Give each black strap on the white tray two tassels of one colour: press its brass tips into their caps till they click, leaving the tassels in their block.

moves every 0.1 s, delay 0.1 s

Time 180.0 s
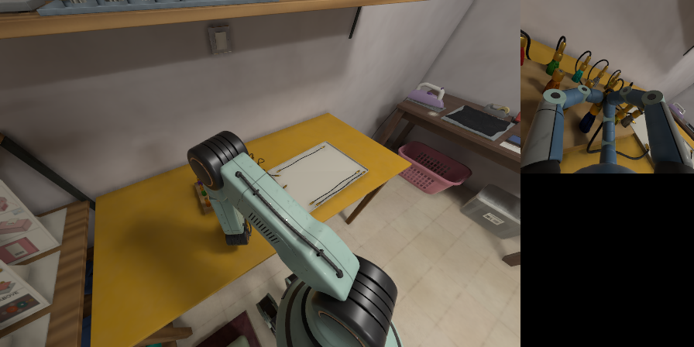C549 R477654374500500600599489500004t500485635i508504633m498504634e476567317 E466549

R499501501500500500500
hold
R499501501499500499500
R499501501499500497500
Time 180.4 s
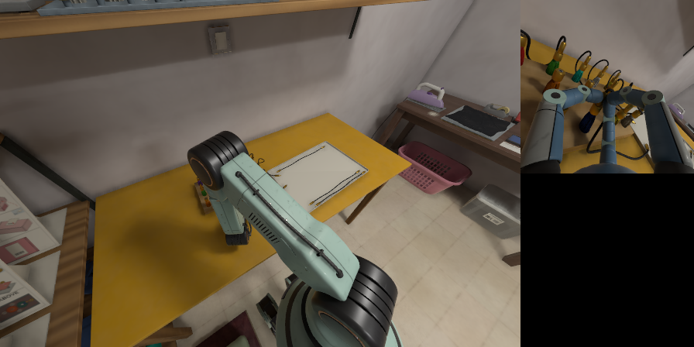C549 R477654374500500600599488500004t500485635i508504633m498504634e476567317 E466549

R499501500500500497500
hold
R500501501
hold
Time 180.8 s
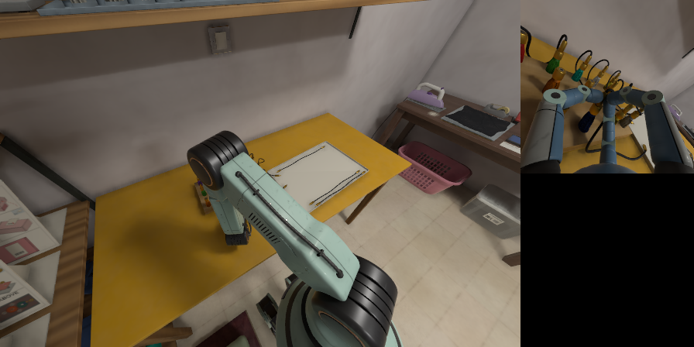C549 R477654374500500600599486500004t500485635i508504633m498504634e476567317 E466549

hold
R499501501500500498500
R499501501500500497500
R500501500
